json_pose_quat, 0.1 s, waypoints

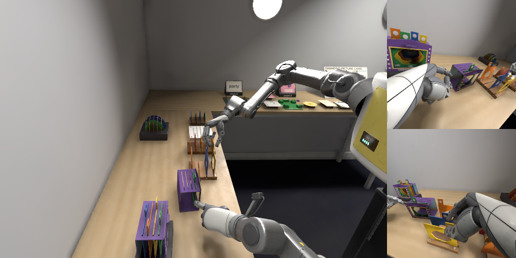R 576 -338 979, 6 64 -76, 100 1 8, 15, tips 16 35 134, 25 66 136, 7 66 136, -11 43 72. L 605 5 927, -14 -75 -64, -98 19 -1, 0, tips 27 -85 102, 31 -119 131, 6 -43 70, -10 -40 64. Base. Camera 712 522 1496, -4 -89 -46, -100 4 2
{"right": {"position": [0.576, -0.338, 0.979], "rotation": [0.215, -0.651, -0.677, -0.267], "gripper": 0.015, "thumb": [0.016, 0.035, 0.134], "index": [0.025, 0.066, 0.136], "middle": [0.007, 0.066, 0.136], "ring": [-0.011, 0.043, 0.072]}, "left": {"position": [0.605, 0.005, 0.927], "rotation": [0.324, 0.576, -0.700, 0.271], "gripper": 0.000, "thumb": [0.027, -0.085, 0.102], "index": [0.031, -0.119, 0.131], "middle": [0.006, -0.043, 0.070], "ring": [-0.010, -0.040, 0.064]}, "base": [0.000, 0.000, 0.000]}

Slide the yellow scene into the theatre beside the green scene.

{"right": {"position": [0.577, -0.338, 0.979], "rotation": [0.212, -0.652, -0.678, -0.265], "gripper": 0.005, "thumb": [0.017, 0.040, 0.134], "index": [0.025, 0.060, 0.136], "middle": [0.007, 0.061, 0.136], "ring": [-0.011, 0.044, 0.070]}, "left": {"position": [0.605, 0.005, 0.926], "thumb": [0.028, -0.086, 0.103], "index": [0.032, -0.119, 0.131], "middle": [0.005, -0.043, 0.070]}}
